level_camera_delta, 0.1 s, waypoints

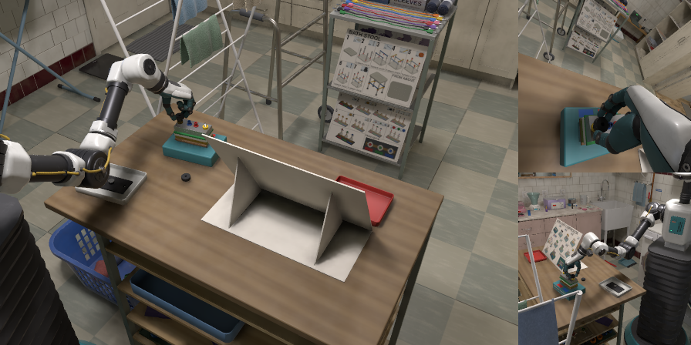R -247 861 1278, 0 100 -1, 81 1 59, 21, tips 15 29 124, 24 65 125, 7 64 126, -10 40 63, -21 39 57. Base. Camera 993, 0 65 76, 100 1 0

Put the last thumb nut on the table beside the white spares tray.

R500500500501438500485t500509498i500497499m499494498r500500497l500500499 B500500500
